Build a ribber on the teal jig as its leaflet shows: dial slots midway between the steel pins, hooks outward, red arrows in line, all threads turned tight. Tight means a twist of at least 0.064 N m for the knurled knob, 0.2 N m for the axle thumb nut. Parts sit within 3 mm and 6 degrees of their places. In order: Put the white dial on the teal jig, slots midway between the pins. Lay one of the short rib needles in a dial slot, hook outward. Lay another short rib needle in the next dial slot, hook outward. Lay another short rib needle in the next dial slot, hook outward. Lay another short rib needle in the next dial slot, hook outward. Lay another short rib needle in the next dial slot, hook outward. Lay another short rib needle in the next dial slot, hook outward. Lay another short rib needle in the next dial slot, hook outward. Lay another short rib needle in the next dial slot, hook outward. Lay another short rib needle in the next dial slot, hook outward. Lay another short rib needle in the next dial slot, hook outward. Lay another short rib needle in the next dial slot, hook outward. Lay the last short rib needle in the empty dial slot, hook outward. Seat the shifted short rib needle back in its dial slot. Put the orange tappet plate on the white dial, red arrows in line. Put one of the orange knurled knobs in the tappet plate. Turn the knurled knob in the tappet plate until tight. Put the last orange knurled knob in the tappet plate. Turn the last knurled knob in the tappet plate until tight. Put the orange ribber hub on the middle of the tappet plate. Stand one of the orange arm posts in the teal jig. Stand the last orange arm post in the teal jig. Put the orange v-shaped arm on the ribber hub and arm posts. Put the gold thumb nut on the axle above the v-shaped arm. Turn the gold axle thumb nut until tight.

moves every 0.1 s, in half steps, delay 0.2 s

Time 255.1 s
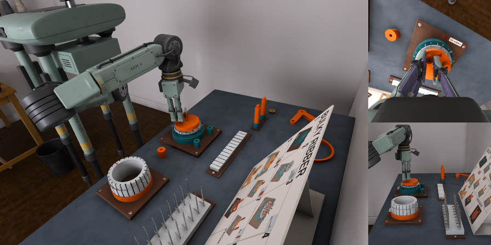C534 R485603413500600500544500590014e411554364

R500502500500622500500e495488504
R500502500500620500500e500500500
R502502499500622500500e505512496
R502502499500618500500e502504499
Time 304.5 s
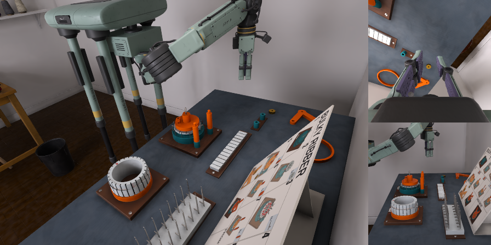C534 R554585451500600499517501599030e481552406

B502512499
hold
hold
hold
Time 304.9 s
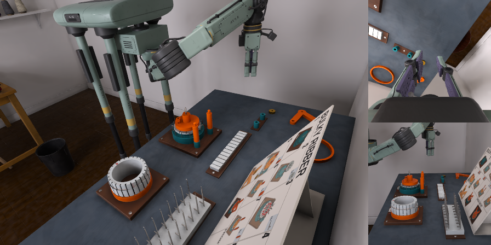C534 R561585456500600499517501598030e488552412

hold
hold
hold
R516502488500522500500
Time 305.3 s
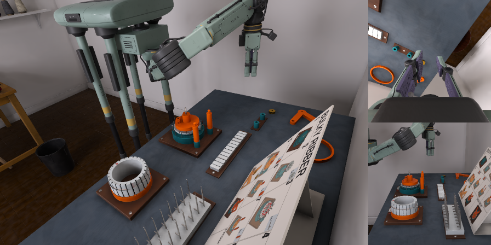C534 R560585456500600499517501598030e487552412

R535508476500546500504
R554522465500572500500e517484512
R568534456500590500500e523484515
R576542450499604498500e530488516
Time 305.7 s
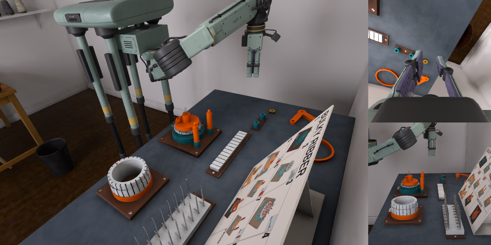C534 R565586453499600500538501593034e490550413

R577546449499606498504e537496516
R574548451499604498500e538500515
R574552451498604496500e543506515
R574556451496606497500e545514516
